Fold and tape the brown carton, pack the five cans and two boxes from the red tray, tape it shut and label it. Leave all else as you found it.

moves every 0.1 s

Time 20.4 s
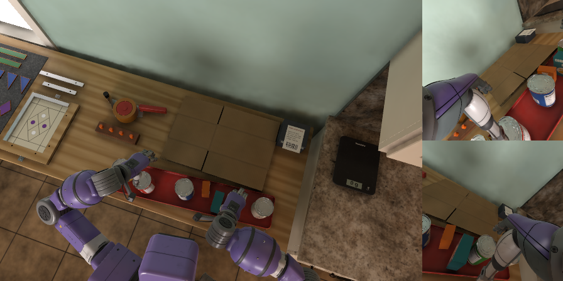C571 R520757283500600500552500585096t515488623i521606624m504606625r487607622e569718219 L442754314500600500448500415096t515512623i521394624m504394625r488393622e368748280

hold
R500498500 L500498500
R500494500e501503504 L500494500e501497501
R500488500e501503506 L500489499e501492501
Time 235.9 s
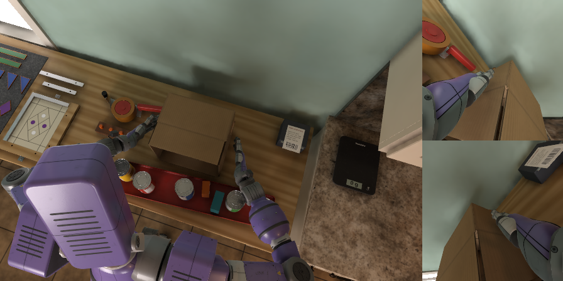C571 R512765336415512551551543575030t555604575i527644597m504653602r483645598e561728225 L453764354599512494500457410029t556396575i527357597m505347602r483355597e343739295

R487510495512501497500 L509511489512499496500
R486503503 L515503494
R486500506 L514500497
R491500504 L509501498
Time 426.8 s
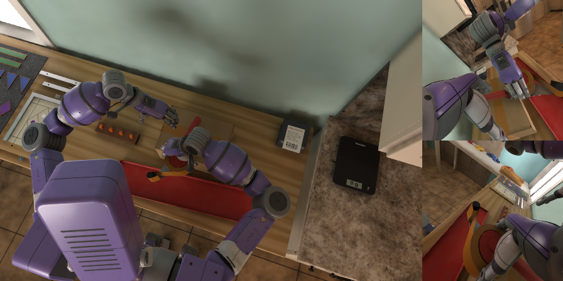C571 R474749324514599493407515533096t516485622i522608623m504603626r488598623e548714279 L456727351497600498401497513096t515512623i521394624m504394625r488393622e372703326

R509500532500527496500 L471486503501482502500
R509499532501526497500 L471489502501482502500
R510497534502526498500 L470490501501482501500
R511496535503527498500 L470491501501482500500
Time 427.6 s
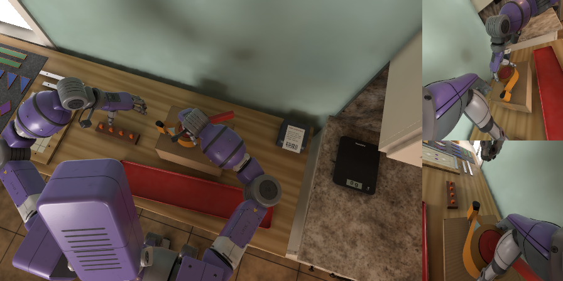C571 R482749355509599487462516591096t516485622i522608623m505603626r488598623e540710287 L430717353496600499409495458096t515512623i521394624m504394625r488393622e350697312

R508502536507525502500 L472489500501483498500
R508504536507525503500 L472485500502483497500
R506505528507520502500 L478486500502486497500
R503503515504511501500 L489492500501492498500
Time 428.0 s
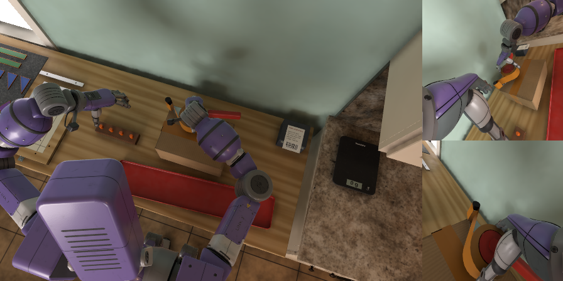C571 R485751369503600494495506600096t516485622i522608623m505603626r488598623e534711291 L419712353500600500422500437096t515512623i521394624m504394625r488393622e342695304

L498498500
hold
hold
hold
hold
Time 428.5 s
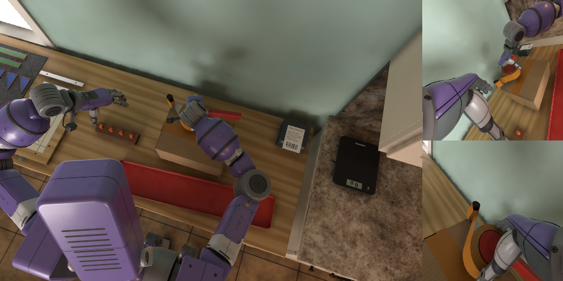C571 R485751370502600495498505600096t516485622i522608623m505603626r488598623e534712291 L418711353500600500423500436096t515512623i521394624m504394625r488393622e342695303

R500497499
Rt495538502m501476500r502496500
hold
R499499500
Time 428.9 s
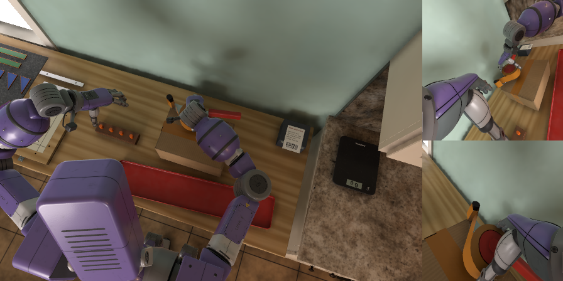C571 R486751370502600495498505600096t515485622i522608623m505603626r489598622e534711291 L419711353500600500423500436096t515512623i521394624m504394625r488393622e342695303

hold
hold
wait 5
B500501500
B500504500
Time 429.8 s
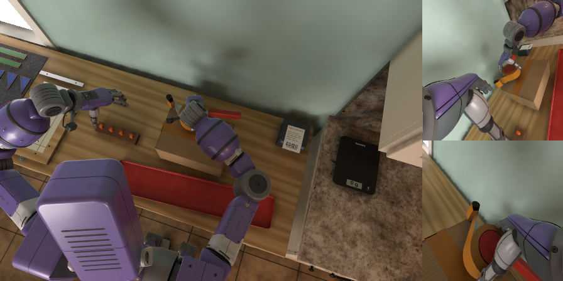C571 R485751370502600495497505600096t515485622i522608623m505603626r489598622e534712291 L418711353500600500423500436096t515512623i521394624m504394625r488393622e342695303

B500508500
B500513500
B500517500
Rt497538502r501495501 B500520500
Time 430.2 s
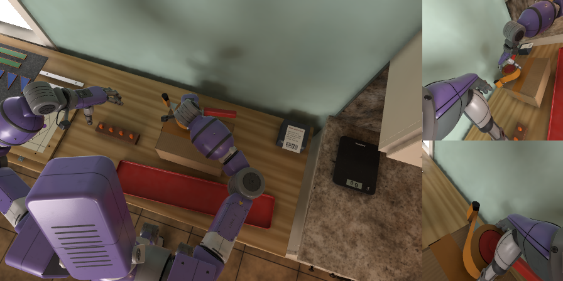C571 R480751372502600495498505600096t515485622i522608623m505603626r489598622e529712292 L413711355500600500423500436096t515512623i521394624m504394625r488393622e337695305

B500522500
B500525500
B500528500
B500531500
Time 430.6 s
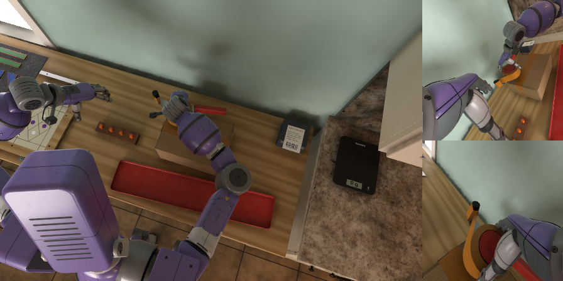C571 R470751375502600495498505600096t515485622i522608623m505603626r488598623e519712295 L403711358500600500423500436096t515512623i521394624m504394625r488393622e328695308

B500534500
B500536500
B500537500
B500538499
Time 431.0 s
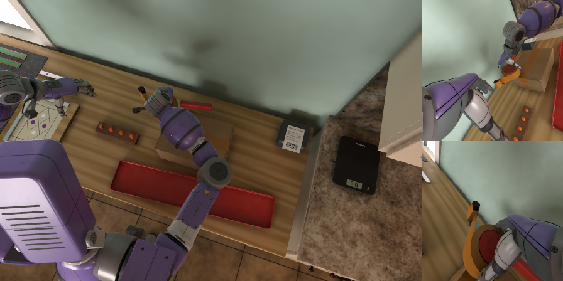C571 R455751380502600495498505600096t515485622i522608623m505603626r488598623e505712300 L388711363500600500423500436096t515512623i521394624m504394625r488393622e313695313

B500539499
B500540500
B500541500
B500541500
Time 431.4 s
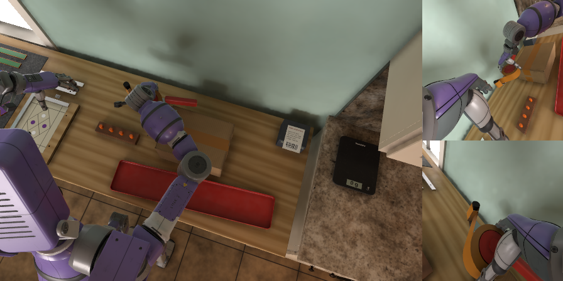C571 R439751385502600495498505600096t515485622i522608623m505603626r488598623e489712305 L372711368500600500423500436096t515512623i521394624m504394625r488393622e298695318

Rt498538502 B500539500
B500539500
B499537500
B499537500
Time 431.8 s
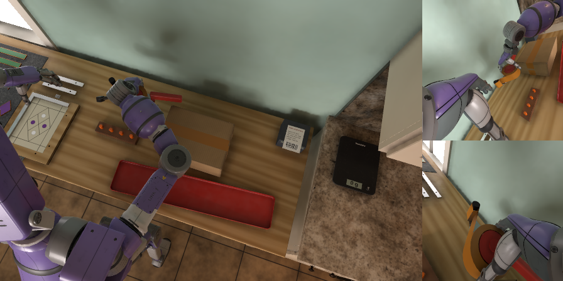C571 R424751390502600495498505600096t515485622i522608623m505603626r488598623e474712310 L357711373500600500423500436096t515512623i521394624m504394625r488393622e282695323

B500535500
B500533500
B500530500
B500527500
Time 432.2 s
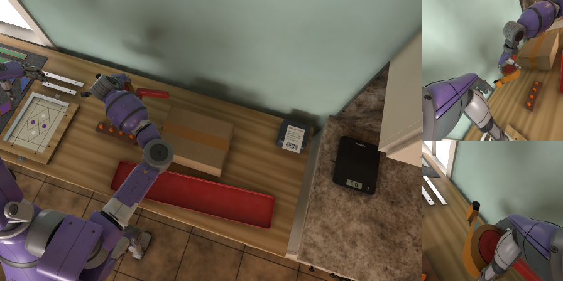C571 R411751394502600495498505600096t515485622i522608623m505603626r488598623e460712315 L344711377501600500423500436096t515512623i521394624m504394625r488393622e269695327

B500524500
B500521500
B500518500
B500515499
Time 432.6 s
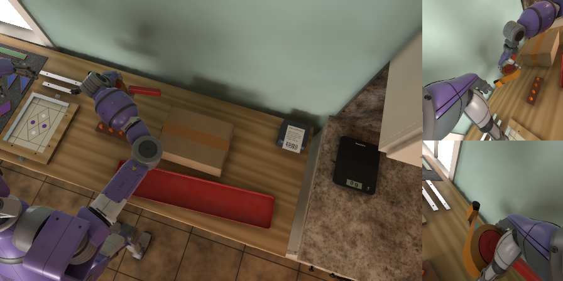C571 R403751397502600495498505600096t515485622i522608623m505603626r488598623e452712317 L336711380500600500423500436096t515512623i521394624m504394625r488393622e260695330

B500511499
B500507500
hold
hold
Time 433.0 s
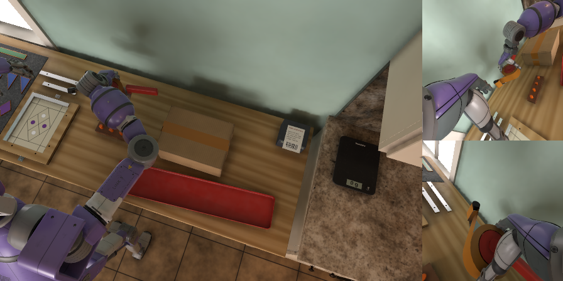C571 R400751398502600495498505600096t515485622i522608623m505603626r488598623e449712318 L333711381501600500423501436096t515512623i521394624m504394625r488393622e257695331

hold
R500500500
hold
hold
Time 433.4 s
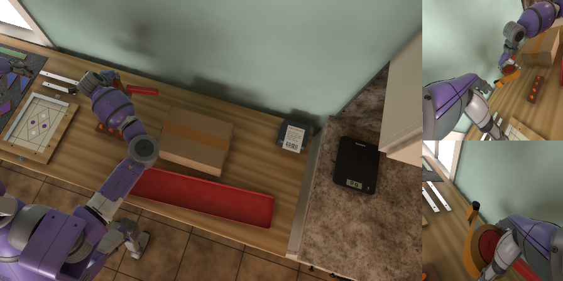C571 R400751398502600495498505600096t515485622i522608623m505603626r488598623e449712318 L334711381500600500423500436096t515512623i521394624m504394625r488393622e257695331

hold
hold
R500502499
R501520499
R503540500
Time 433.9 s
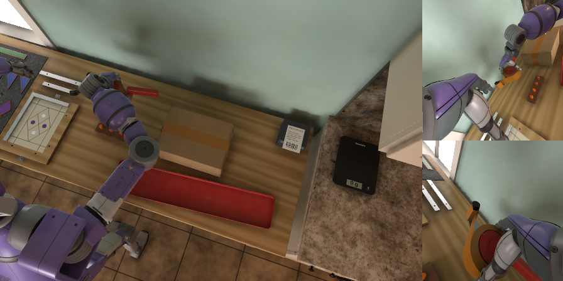C571 R401757398502600495498505600096t515485622i522608623m505603626r488598623e449713318 L334711381500600500423501436096t515512623i521394624m504394625r488393622e257695331

R504553500
R504551500
R502551499e496522494
R501545500501501500500e495518495
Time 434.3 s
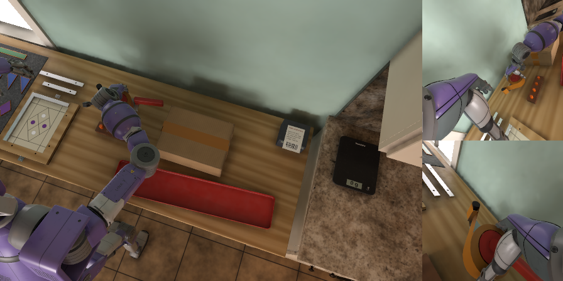C571 R402779398502600495498505600096t516485622i522608623m505603626r488598623e447724315 L334711381500600500423500436096t515512623i521394624m504394625r488393622e257695331

R501540499e493516496
R500534499
R500525500
R499517500
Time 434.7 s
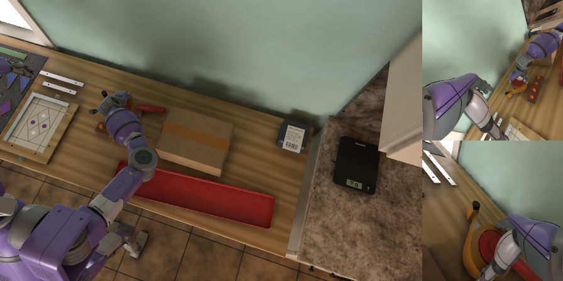C571 R402792398502600495499505600096t516485622i522608623m505603626r488598623e444730314 L334711381500600500423500436096t515512623i521394624m504394625r488393622e257695331

R500506500
R500502499
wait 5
Rt498532503i498471505m501480500r500496501
Rt499513503i499488504m500491501r500498500
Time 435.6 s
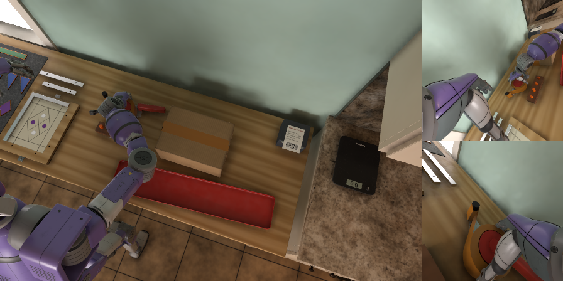C571 R402793398502600496499504600096t516486622i522608623m505603626r488598623e444731313 L334711381500600500423500436096t515512623i521394624m504394625r488393622e257695331

Rt500499500i500500501m500501500r500501500
Rt499499500i500501500m500502500
Rt499500500i500500499m500503499r500503500
Rt500502501i500502498m500503499r500503500
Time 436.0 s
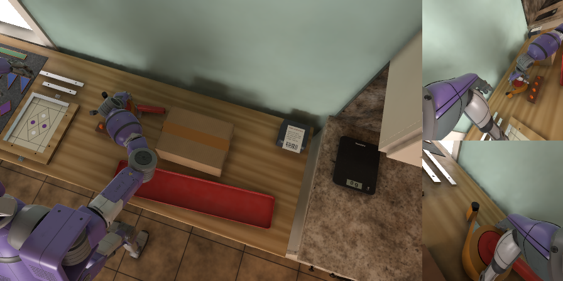C571 R402793398502600496498504600096t516478619i522611622m505605626r488599623e444731313 L334711381500600500423500436096t515512623i521394624m504394625r488393622e257695331

Rt500502501i500503497m500505498r500506500
Rt499497497i499510491m500510494r500513495
Rt501496496i499509491m500510494r500514493
Rt499497495i499510490r500511493
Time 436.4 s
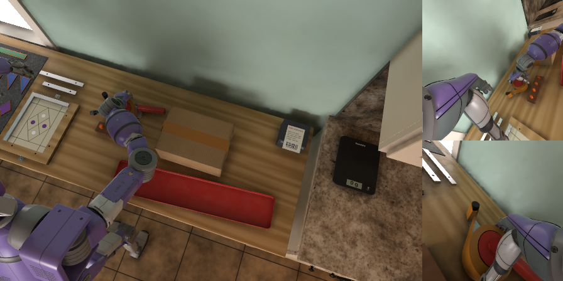C571 R402793397502600496499504600096t516475617i521618616m505614620r488611619e444731313 L334711381500600500423500436096t515512623i521394624m504394625r488393622e257695331

Rt499500499i500503498r500506496
Rt499502501i500498503
Rt501502502i500494505
Rt500501501i500495504
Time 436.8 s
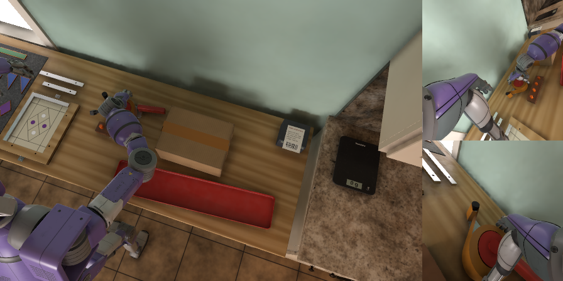C571 R402793397502600495499505600096t515476616i521619616m505617619r488617615e444731313 L334711381500600500423500436096t515512623i521394624m504394625r488393622e257695331

hold
hold
hold
R500501500
R500501501
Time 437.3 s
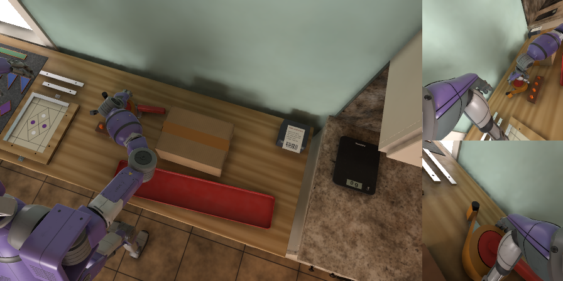C571 R402793397502600495499505600096t515476617i521617618m505617619r488617615e444731313 L334711381500600500423500436096t515512623i521394624m504394625r488393622e257695331

hold
hold
hold
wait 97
R500479500
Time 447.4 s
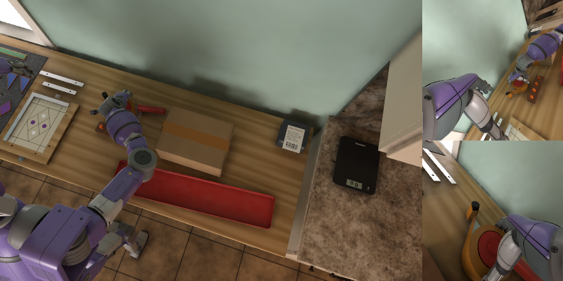C571 R402793398502600495499505600096t515476617i521617618m505617619r488617615e443731314 L334711381500600500423500436096t515512623i521394624m504394625r488393622e257695331

R502459499501500500500
R514457493505501499500
R528468486509503498500e536490481
R539475481513505497500e542494471
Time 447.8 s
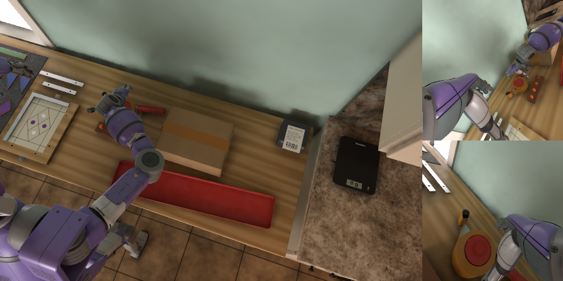C571 R408778395504600503501497600096t515476617i521617618m505617619r488617615e453726310 L334711381501600500423501436096t515512623i521394624m504394625r488393622e257695331

R542478479514506497500 L501499499
R542478478514505498500
R542477477515505498500
R541476478515505498500
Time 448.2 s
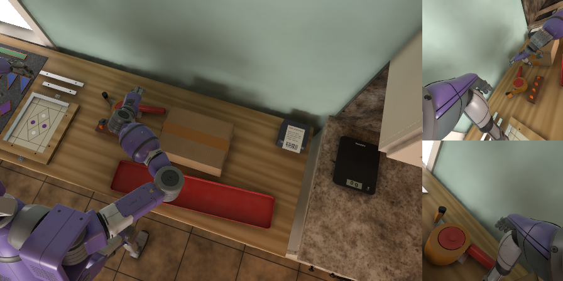C571 R426768387508597524508476597096t515476617i521617618m505617619r488617615e469726294 L334711381501600500423501436096t515512623i521394624m504394625r488393622e257695331

R542476478515505497500e528492458 L500500499
R541476478515505497500
R542477477515505498500
R542479477515504498500
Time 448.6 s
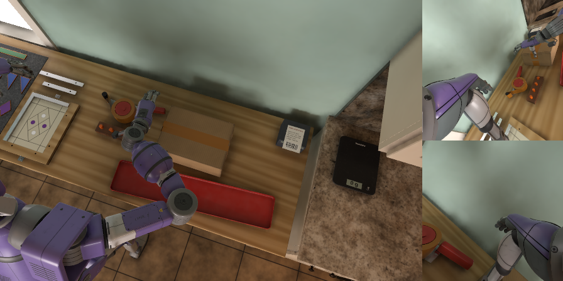C571 R444757378514589544514454588096t515476617i521617618m505617619r488617615e480723275 L334711380501600500423501436096t515512623i521394624m504394625r488393622e257695331

R542481477515504498500
R543484476515504498500
R544487476515504498500e509484456 L500500499
R546492476515504498500
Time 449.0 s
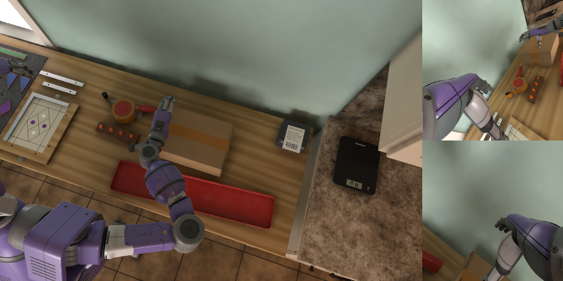C571 R462750369519576561517436575096t515476617i521617618m505617619r488617615e485717255 L334711380501600500423501436096t515512623i521394624m504394625r488393622e257695331

R546496475515504498500
R547501475515504498500
R543504477514503499500
R526504486509501499500 L500500500
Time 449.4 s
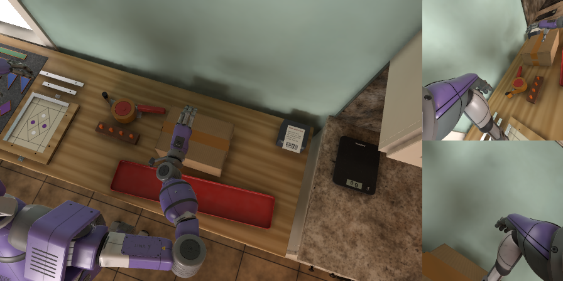C571 R479749360524563573518423561096t515476617i521617618m505617619r488617615e486712241 L334711380501600500423501436096t515512623i521394624m504394625r488393622e257695331

R510501495
hold
hold
hold
hold
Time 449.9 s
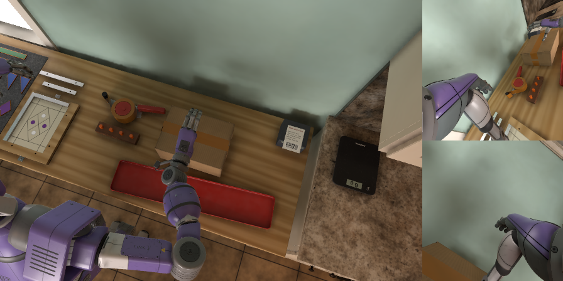C571 R484749358525559577518419556096t515476617i521617618m505617619r488617615e486711240 L334711380500600500423500436096t515512623i521394624m504394625r488393622e257695331

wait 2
Rt500499500i500498501m499499502r499499502
Rt501499501i500487506m499486505r499485506
Rt501508505i501482506m499482504r499481506
Rt500517507i501481505m499482503r498481505
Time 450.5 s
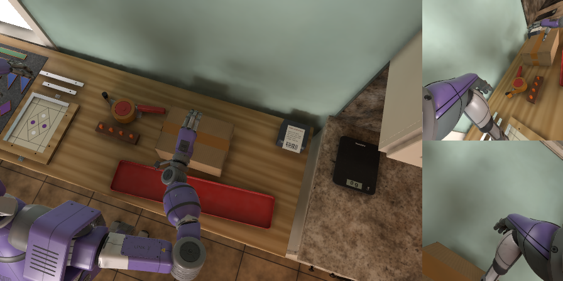C571 R484749358525559577518419556096t516477618i521605623m504605623r487605620e486711240 L334711380500600500423500436096t515512623i521394624m504394625r488393622e257695331

Rt498524506i501481503m500485502r499481502
Rt498531505i500482502m500486502r500481501
Rt499525503i499483501m500487502r501482500
Rt501522500i499484500m500487501r501484500
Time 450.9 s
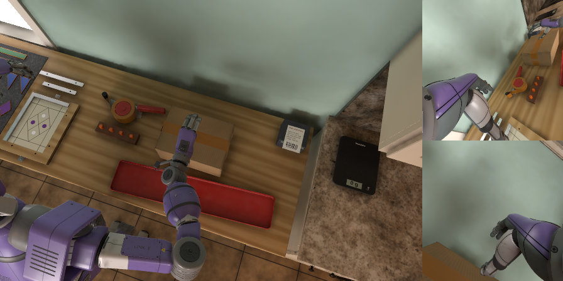C571 R484749358525559577518419556060t514510626i522582626m503587626r486581622e486711240 L334711380500600500423500436096t515512623i521394624m504394625r488393622e257695331

Rt501515498i499487499m501486500r501488499
Rm501486499
Ri500496500
Rr500499500
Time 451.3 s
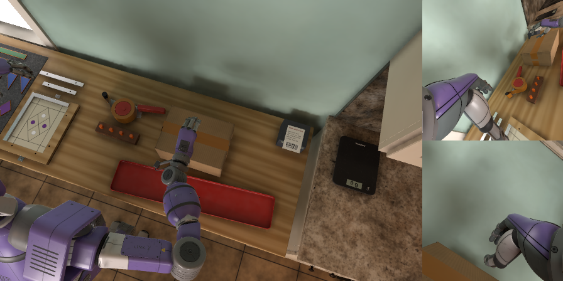C571 R484749358525559577518419556030t515525624i521569625m504570625r487570621e486711240 L334711380500600500423500436096t515512623i521394624m504394625r488393622e257695331

hold
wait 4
Lt515493502i501493497m500497500r500499499
Lt546463498i502483492m500488497r499492497
Lt559432481i504470481m500472492r498484494
